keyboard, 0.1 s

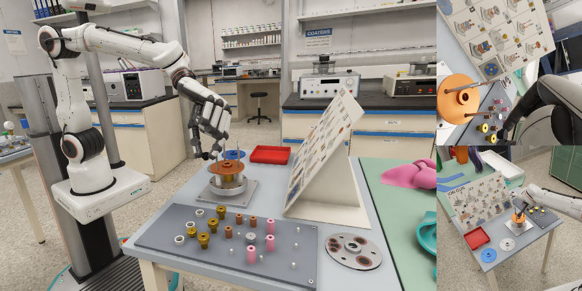R -48 221 598, -18 86 -48, 93 -2 -37, 6, tips 21 47 177, 23 85 178, 9 63 89, -14 60 80, -31 60 72. Base. Camera 373, -2 33 94, 100 7 0

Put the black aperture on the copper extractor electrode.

> d5 r10 w8 q4 x6
